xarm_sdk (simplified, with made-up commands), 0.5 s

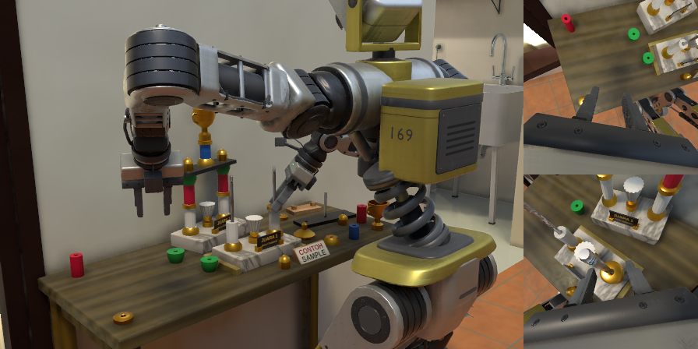R 390 -51 119, 40 45 -80, 75 -66 0, 50. L 317 341 206, 38 -20 -90, -48 -88 0, 40. Base. Camera -617 893 532, 72 -65 -24, -67 -74 -1
right.set_servo_cartesian([390.5, -50.8, 119.3, -179.9, -37.0, 48.7])
right.set_gripper_position(389)
left.set_servo_cartesian([317.4, 341.5, 205.9, -179.8, -25.2, -28.6])
left.set_gripper_position(308)
base.move(0.0, 0.0, 0.0)

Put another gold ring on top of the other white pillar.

right.set_servo_cartesian([384.6, -63.1, 127.4, -179.8, -37.0, 48.6])
right.set_gripper_position(390)
left.set_servo_cartesian([317.4, 341.2, 205.9, -179.8, -25.2, -28.6])
